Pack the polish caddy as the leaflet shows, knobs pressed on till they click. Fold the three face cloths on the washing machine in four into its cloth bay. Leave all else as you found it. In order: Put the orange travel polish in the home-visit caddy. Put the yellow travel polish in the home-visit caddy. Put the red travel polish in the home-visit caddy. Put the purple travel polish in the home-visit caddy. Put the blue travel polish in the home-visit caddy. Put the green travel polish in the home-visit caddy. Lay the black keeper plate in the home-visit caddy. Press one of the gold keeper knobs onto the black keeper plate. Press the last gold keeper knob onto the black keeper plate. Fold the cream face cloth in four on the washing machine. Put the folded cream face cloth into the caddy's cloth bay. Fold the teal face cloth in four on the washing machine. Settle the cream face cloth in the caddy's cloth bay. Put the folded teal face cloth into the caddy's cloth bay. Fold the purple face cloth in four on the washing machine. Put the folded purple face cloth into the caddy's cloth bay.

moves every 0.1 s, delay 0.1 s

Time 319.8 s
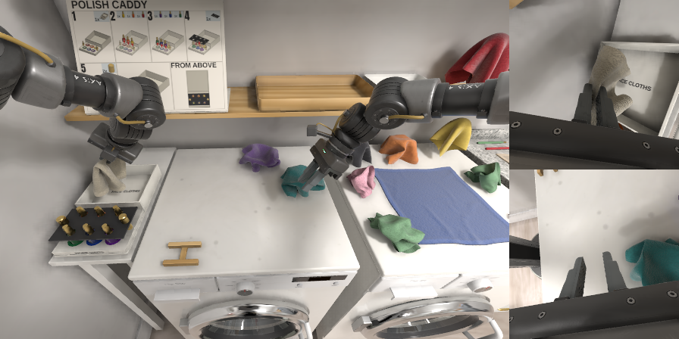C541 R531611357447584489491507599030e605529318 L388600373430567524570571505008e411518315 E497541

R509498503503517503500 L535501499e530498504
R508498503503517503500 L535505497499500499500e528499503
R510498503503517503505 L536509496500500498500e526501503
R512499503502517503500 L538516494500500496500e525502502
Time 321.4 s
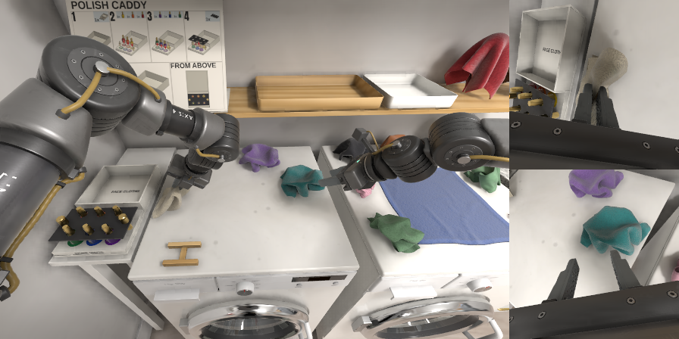C541 R548609362454572551574499568048e633539299 L436622367442578524581559505008e441529321 E497541

R512498503502516502500 L522511496500500496500
R507498502502510501500 L523510496501501496500
R503500500501504500503 L523509496501500496500
L524509497500500496500
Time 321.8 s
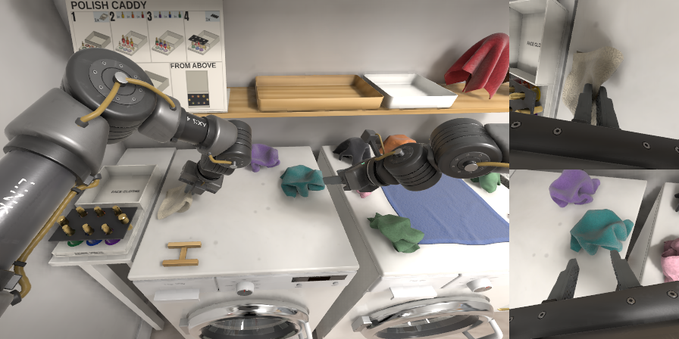C541 R552608363462570560584500554048e633538298 L446627365445580525583555505008e446532321 E497541

L524509497500500497500e516505498
L524509497500500497500
L524508496500500496500
L524507496500500496500
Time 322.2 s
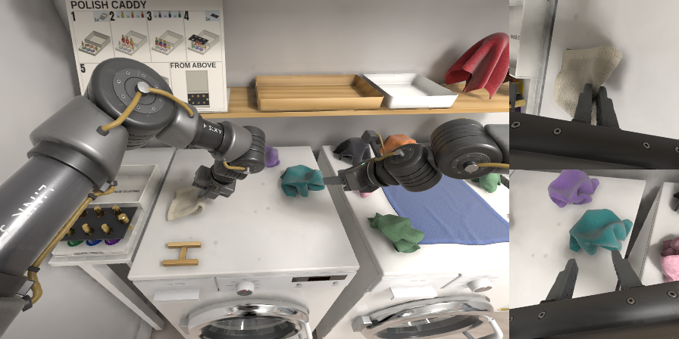C541 R552608363462570561585500553051e633538297 L455630364448582524585552506008e452535321 E497541

L524507497501500496500
L524507497501500496500
L525506497500501496500
L524505497500500496500
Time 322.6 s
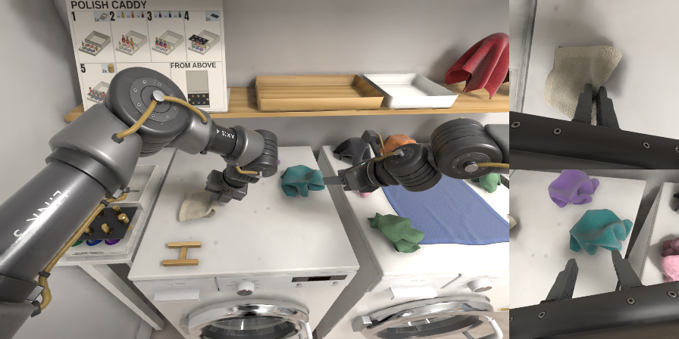C541 R552608363462570561585500553051e633538297 L465633363452584525588548506008e457538320 E497541

L524505497500500496500
L525504497500500496500
L523503497500500497500
L515502498
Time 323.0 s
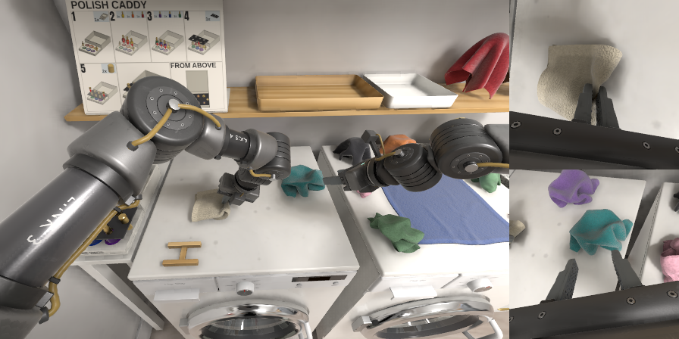C541 R552608363462570561585500553051e633538297 L475635362456586525590544506008e462540319 E497541

hold
hold
hold
hold
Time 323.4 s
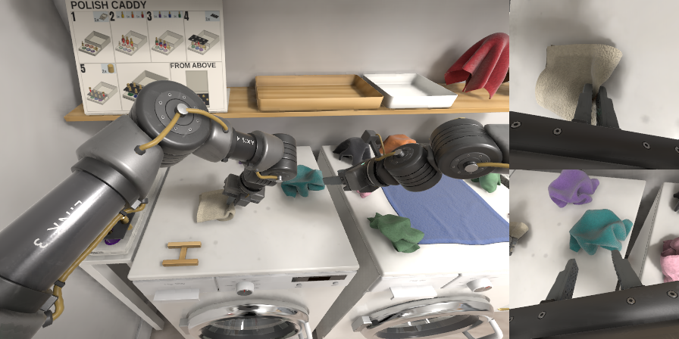C541 R552608363462570561585500553051e633538297 L477635362457587525590543506008e465541318 E497541

hold
R500501501
hold
R499500501
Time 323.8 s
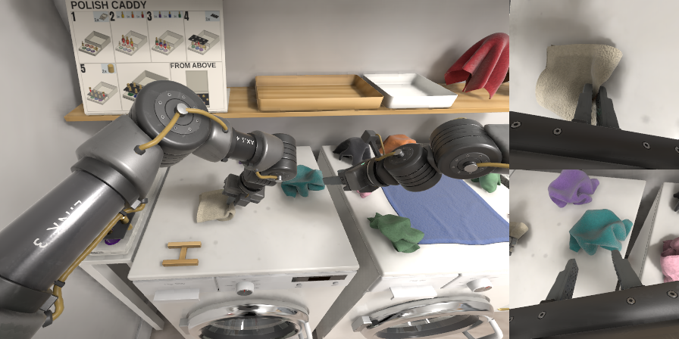C541 R552609364462570561585500553051e633538298 L477635362456586525590544506008e464541318 E497541

hold
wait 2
L500500500500500500527
hold
hold
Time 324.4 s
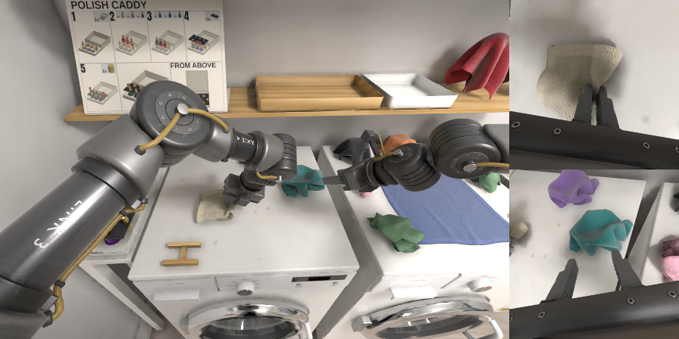C541 R552609364462570561585500553051e633538298 L477635362456586525590544506008e465541318 E497541

hold
hold
hold
hold
hold
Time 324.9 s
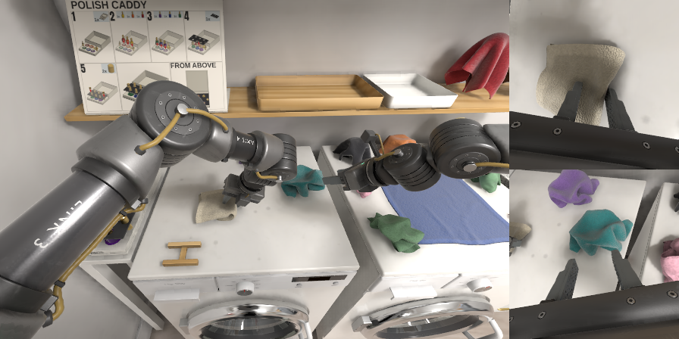C541 R552609364462570561585500553051e633538298 L477635362456586525590544506035e465541318 E497541

L503497500500500499500
L507492500500500498503
L509488499500500497505
L507486498501500496500
L505486498501500495500
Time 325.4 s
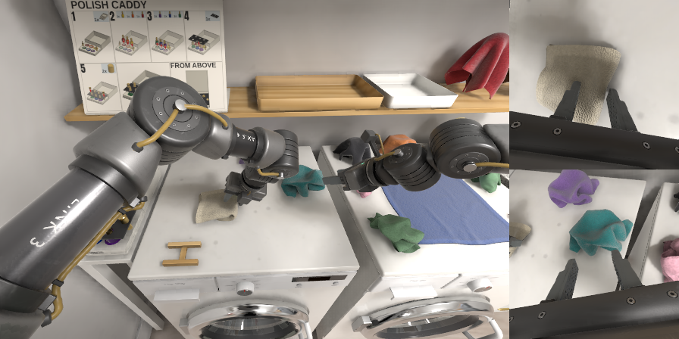C541 R552609364462570561585500553051e633538298 L479633362458587525591541506040e465539318 E497541

L503485498500500494500
L500484498500500493505
L497483498500499492500
L491481498501497490500
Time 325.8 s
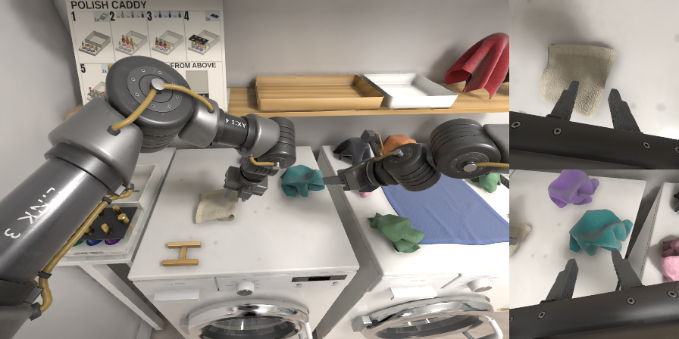C541 R552609364462570561585500553051e633538298 L481627361465590526594534506045e459533318 E497541

L484481496501496489500
L478479496501495487505e448477501
L473478496501494486500
L478482496501494488500
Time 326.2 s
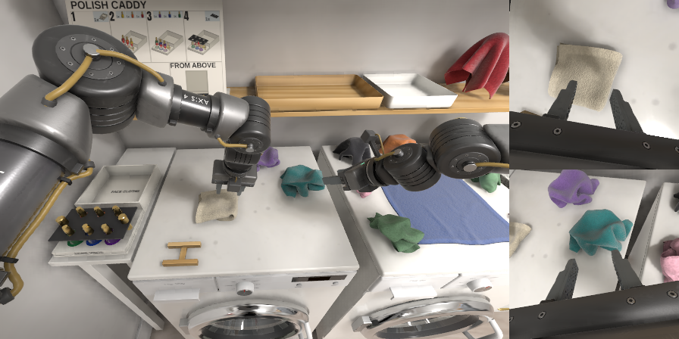C541 R552609364462570561585500553051e633538298 L475619360478594526597520511050e442525319 E497541

L488491497
L497498499
hold
hold
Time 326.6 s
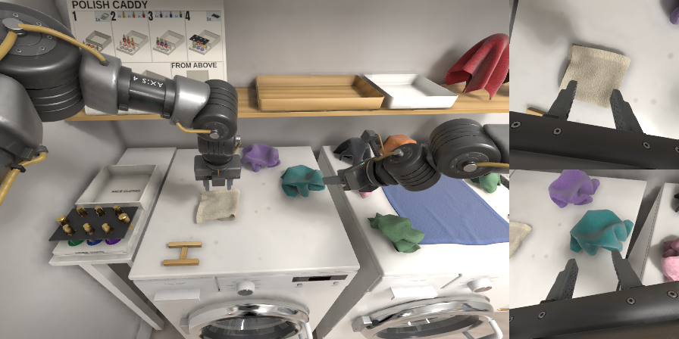C541 R552608364462570561585500553051e634538298 L470615359487596526598509516050e430521319 E497541

L499503500
L498506501500501499503
L498511502500501498500
L498516503500501498506
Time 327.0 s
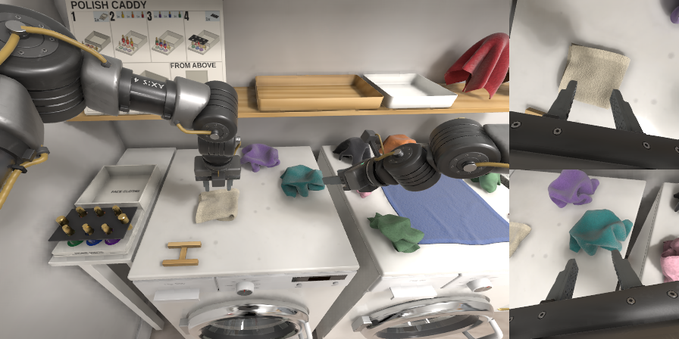C541 R552609364462570561585500553051e633538298 L469616359487596526598509516050e429522319 E497541

L498521503501502497500
L497524503501502497503
L497525503501502496500
L497525503500502496500
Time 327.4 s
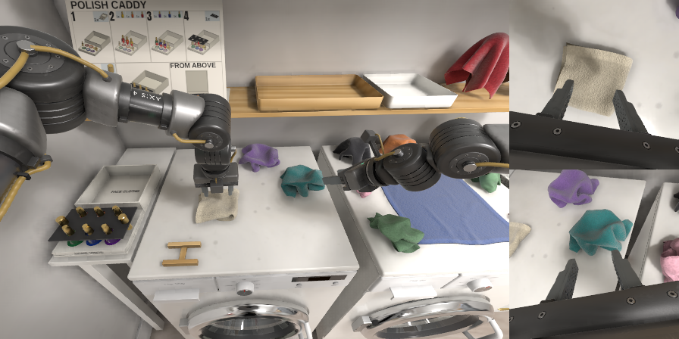C541 R552609364462570561585500553051e633538298 L469623360491596527599506514059e425527321 E497541

L497523503500502496500
L498520503500502497503
L498513502
L499508501501501499500
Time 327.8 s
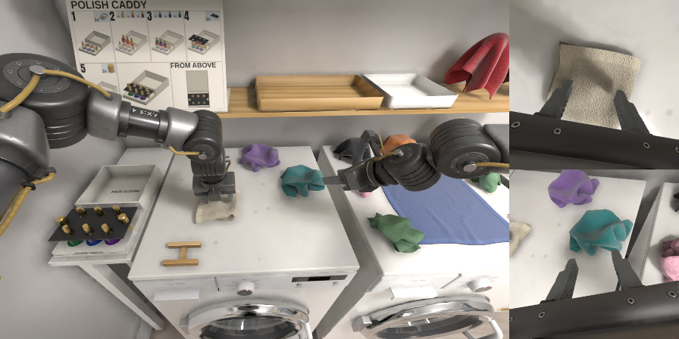C541 R552609364462570561585500553051e633538298 L467633361496596527599501511062e422535322 E497541

L500504500
hold
hold
hold
L499502500
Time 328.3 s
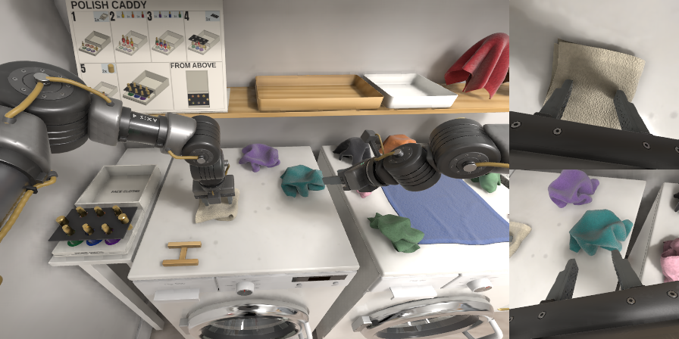C541 R552609364462570561585500553051e633538298 L467635362497596528599500510062e421536323 E497541

L499504500
L500505500
L500505500
hold
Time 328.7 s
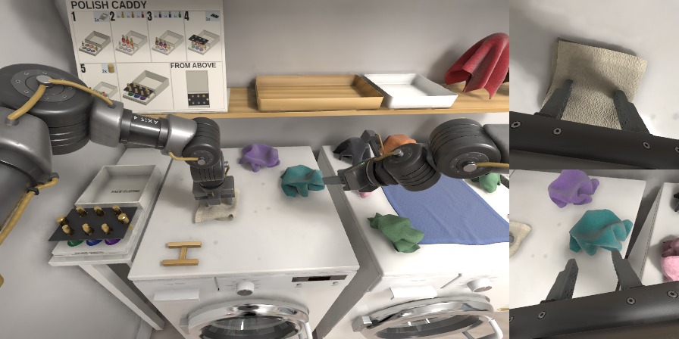C541 R552609364462570561585500553051e633538298 L467636362497596528599500510062e421537323 E497541

hold
hold
L500503500
L500505500
hold
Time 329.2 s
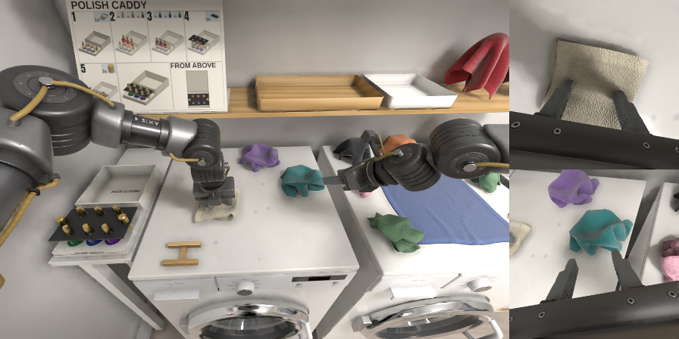C541 R552609364462570561585500553051e633538298 L467637362497596528599500511062e421538323 E497541

hold
hold
L499504500500500500493
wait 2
L499503500499500499504
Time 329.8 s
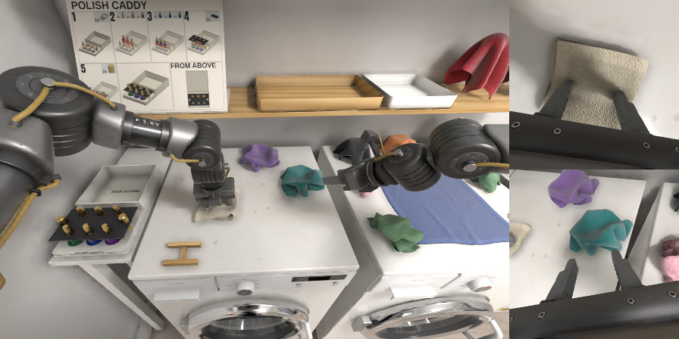C541 R552609364462570561585500553051e633538298 L467637362497596528599500511056e421538323 E497541

L500503500
hold
hold
L500503500500500500493
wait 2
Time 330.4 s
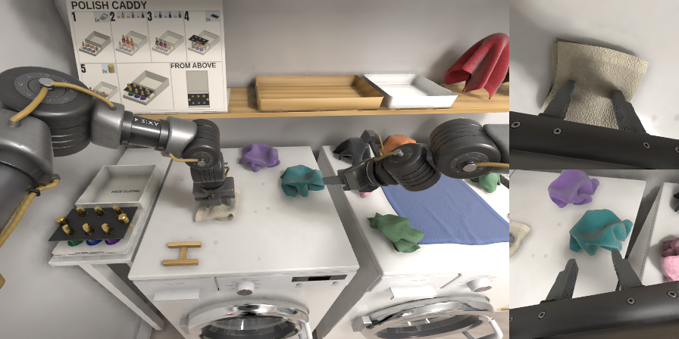C541 R552609364462570561585500553051e633538298 L467637362497596528599500511056e421538323 E497541

hold
hold
hold
L500503500500501500494
hold
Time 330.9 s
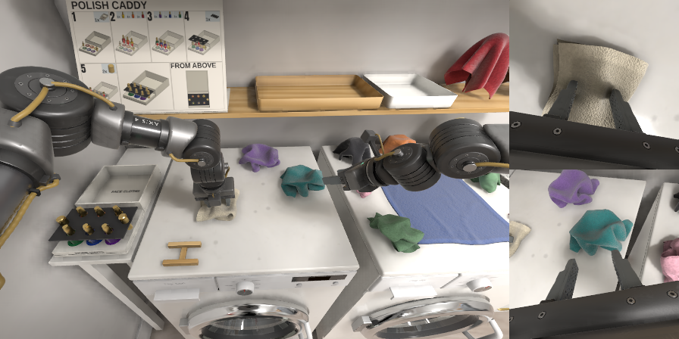C541 R552609364462570561585500553051e633538298 L467637362497596528599500511050e421538323 E497541

hold
hold
L500503500499500500492
hold
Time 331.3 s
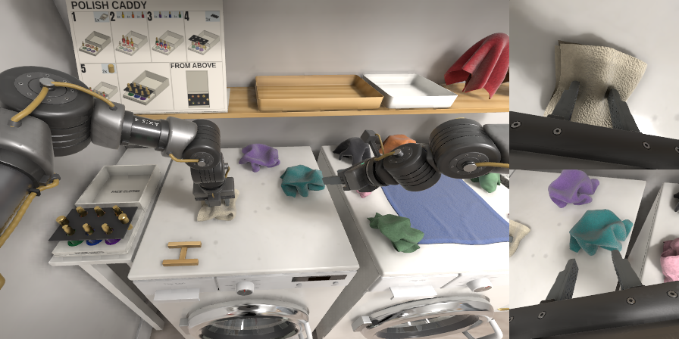C541 R552609364462570561585500553051e633538298 L467637362497596528599500510038e421538323 E497541

hold
L500503499500500499500
L500503499500500499494
hold
hold
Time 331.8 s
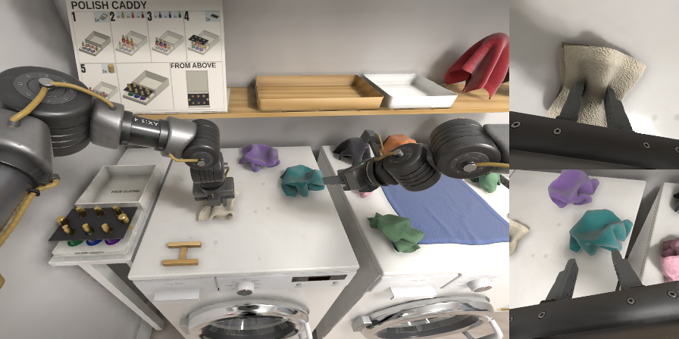C541 R552609364462570561585500553051e633538298 L467637362497596528599500510032e420538323 E497541

hold
L500503500500500500492
hold
hold
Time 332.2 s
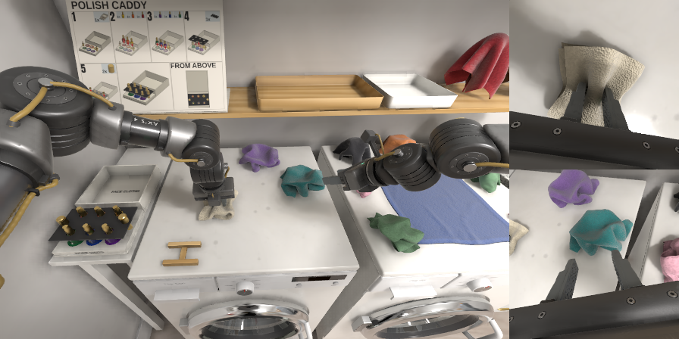C541 R552609364462570561585500553051e633538298 L467637362497596528599500510025e421538323 E497541

hold
L500504500499500500493
hold
hold
hold
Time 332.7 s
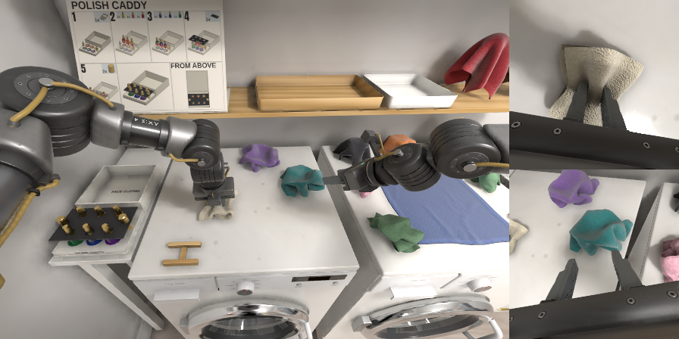C541 R552608364462570561585500553051e633538298 L467637362497596528599500510021e421538323 E497541

L500504500500500500490
L500504500500500500490
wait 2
L500504500499500500491
hold
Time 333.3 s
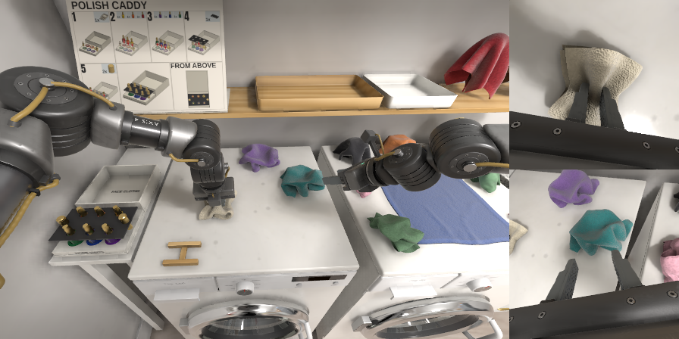C541 R552608364462570561585500553051e633538298 L467637362497596528599500511018e421538323 E497541

hold
L500504499500500500492
L500504499500500500492
L500504500500501500492
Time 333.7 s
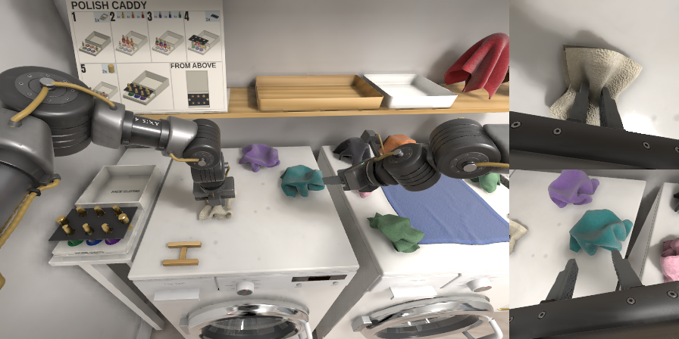C541 R552609364462570561585500553051e633538298 L467637362497596528599500511016e421538323 E497541

hold
hold
L499502500
L498498500
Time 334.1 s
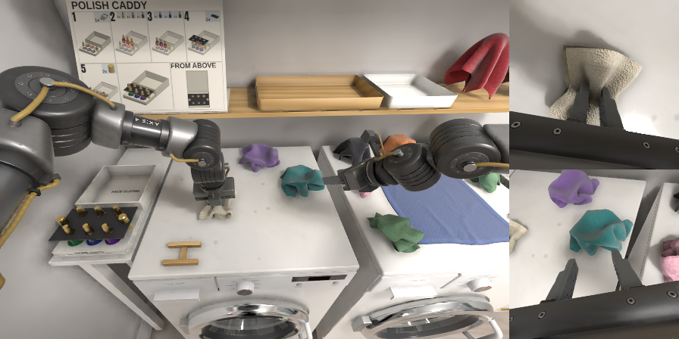C541 R552608364462570561585500553051e633538298 L467637362497596529599500510016e421538323 E497541

L497492501499500500500
L497486502e500486497
L496479503500500501500e500482496
L495474502500501502500
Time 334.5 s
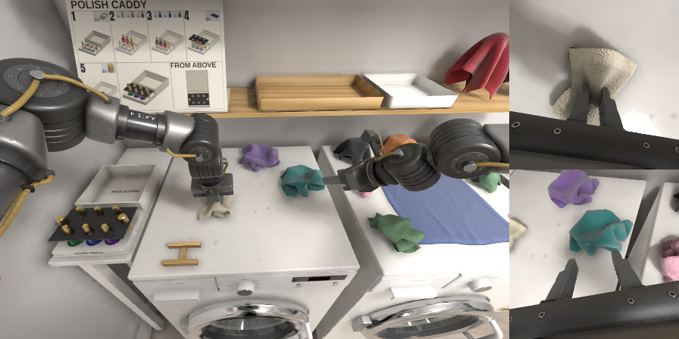C541 R552609364462570561585500553051e633538298 L466633362497596528599500510016e420536322 E497541

L495471502
L494470503
L494471504500500501500
L494472503500501502500
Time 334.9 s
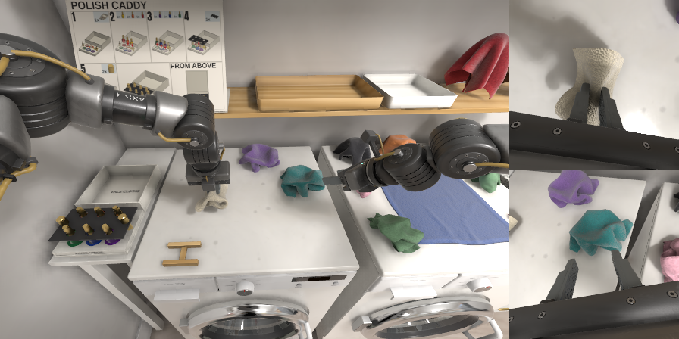C541 R552609364462570561585500553051e633538298 L464622363495596528600502509016e419528320 E497541

L496476502499501502500
L497480502
L498486502500500501500
L498491501
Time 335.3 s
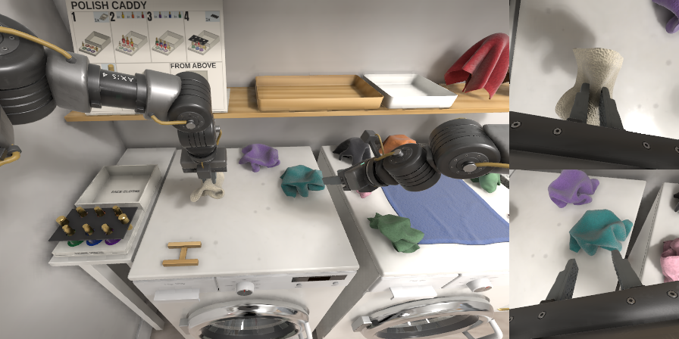C541 R552609364462570561585500553051e633538298 L462613364494596527600504509016e418522318 E497541

hold
hold
hold
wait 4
L484497504500501504500
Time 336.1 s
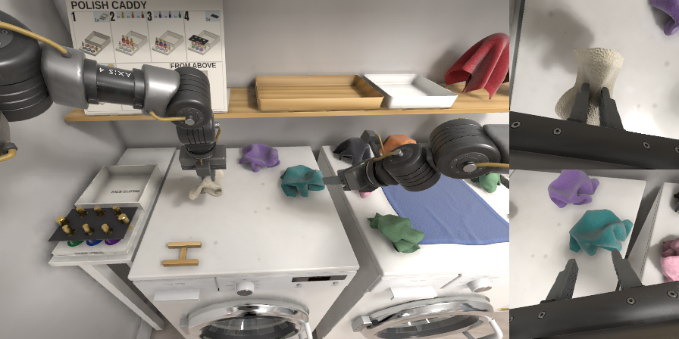C541 R552609364462570561585500553051e633538298 L462611364493596528600504509016e418520317 E497541

L467495508499500507500e494493496
L458495510499500508500e491492495
L458496509499500508500
L458496508500500508500
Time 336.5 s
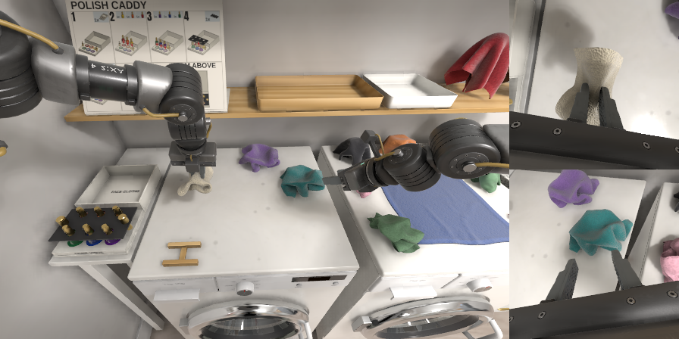C541 R552609364462570561585500553051e633538298 L452610367487595527599511508015e416518316 E497541

L459497508500499508500
L460498507500499508500
L461498507499500507500
L462498506499500506500
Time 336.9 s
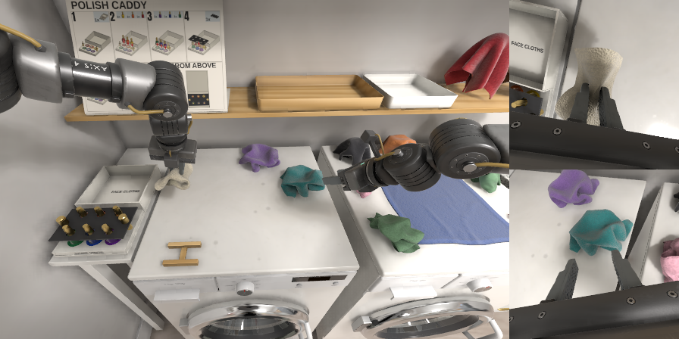C541 R552609364462570561585500553051e633538298 L436609370477594526597521509015e411518315 E497541

L462499505500499505500
L461500504500499504500
L459501503500500504500e482499494
L457502503500500504500
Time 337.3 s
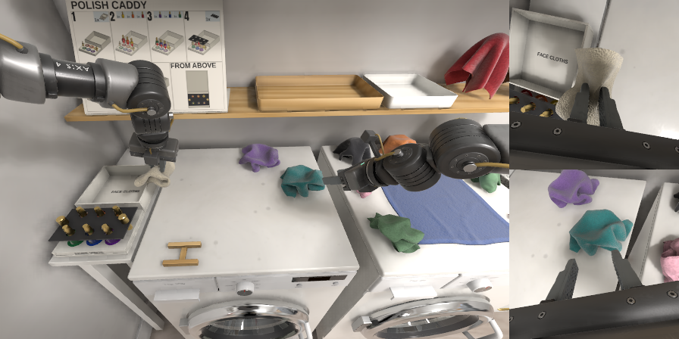C541 R552609364462570561585500553051e633538298 L421608372471592525596527509015e405518313 E497541

L456503503500500504500e477506494
L457504502500499503500e473512494
L459505502500499503500
L462506502
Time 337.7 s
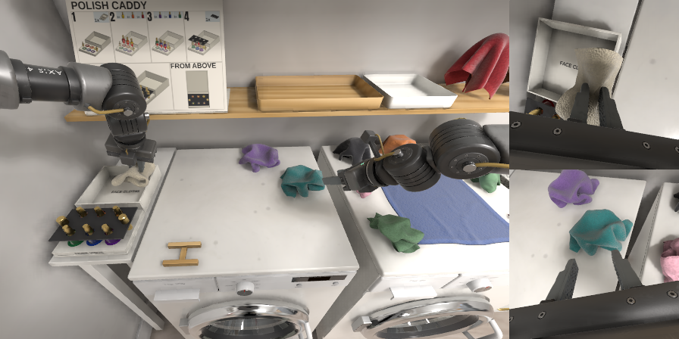C541 R552609364462570561585500553051e633538298 L404610373467591525594531509015e396520311 E497541

L467506502500500502500
L475506501500500502500e485510496
L482506501e487513498
L489508502
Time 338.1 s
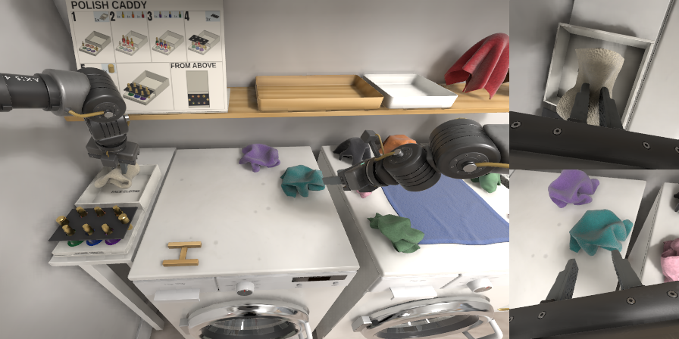C541 R552609364462570561585500553051e633538298 L391612374465590525594534509015e389523308 E497541

L493509502
L497510502500500500500
L497511501500500499500
L497513501501500498500
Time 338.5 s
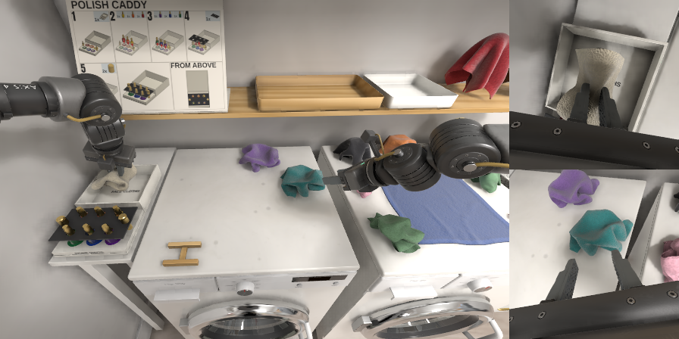C541 R552609364462570561585500553051e633538298 L387616374465590524594534509015e386527309 E497541

L498515501501500498500e492514500
L498516501500500498500e491518500
L499516501500500497500
L500518501500500497500
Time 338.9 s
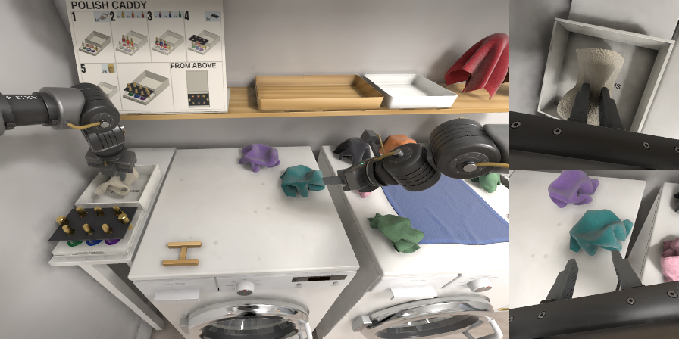C541 R552609364462570561585500553051e633538298 L386621375468591525595531509015e384533309 E497541

L501517500501500496500
L500511500e493510498
L500504500e495508499
Le499502500
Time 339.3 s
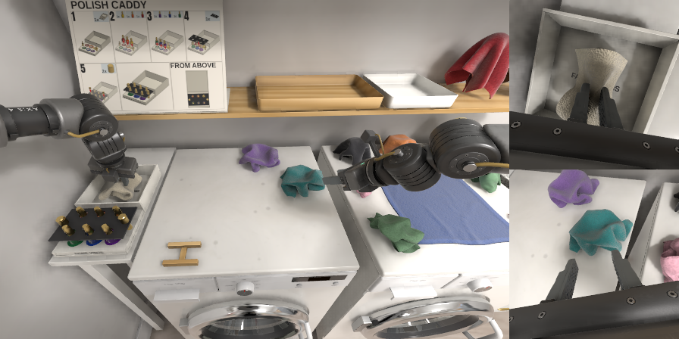C541 R552609364462570561585500553051e633538298 L386627375472592525596527510015e381538308 E497541

hold
hold
hold
hold
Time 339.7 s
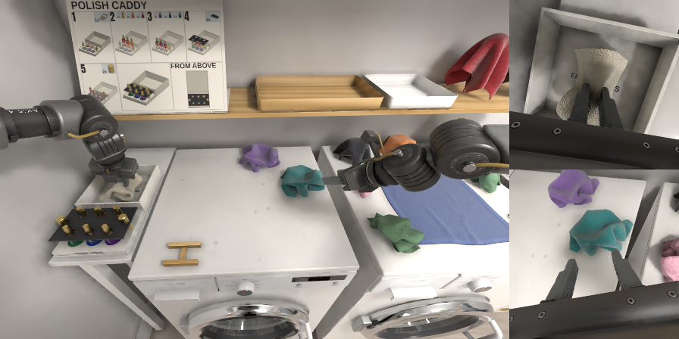C541 R552609364462570561585500553051e633538298 L386628375472592525596527510015e381538308 E497541

hold
L500501501
L500503502
L500507503
L500509504
